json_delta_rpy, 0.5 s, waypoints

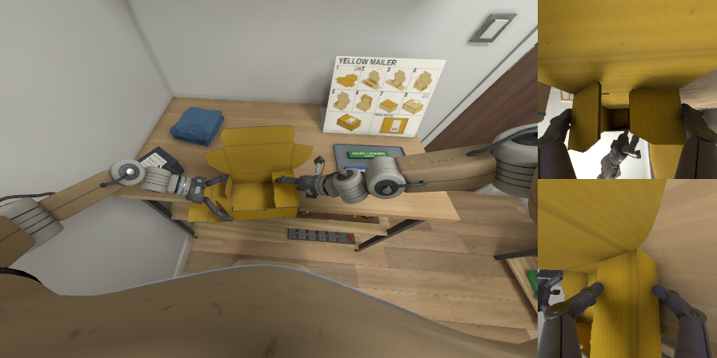R 414 -33 60, 39 59 -71, 11 -79 -60, 70, tips 0 -43 146, 0 43 146. L 361 161 31, 12 -82 -56, 99 14 0, 126, tips 0 79 142, 0 -81 141. Base. Head 5 57. Camera 86 7 601, 54 5 -84, 8 -100 0

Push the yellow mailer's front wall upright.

{"right": {"position": {"x": 14.7, "y": -3.4, "z": -10.0}, "rotation": {"roll": -9.3, "pitch": -2.7, "yaw": 1.5}, "grip": 0.42, "thumb": {"thumb_x": 0.0, "thumb_y": 8.6, "thumb_z": -0.9}, "index": {"index_x": 0.0, "index_y": -10.1, "index_z": 0.1}}, "left": {"position": {"x": -0.9, "y": -0.9, "z": -5.3}, "rotation": {"roll": 0.4, "pitch": -0.4, "yaw": -0.6}, "thumb": {"thumb_x": 0.0, "thumb_y": -27.0, "thumb_z": 7.3}, "index": {"index_x": 0.0, "index_y": 45.4, "index_z": 8.3}}, "base": {"forward": 0.1, "left": 0.0, "turn_left": 0.0}}
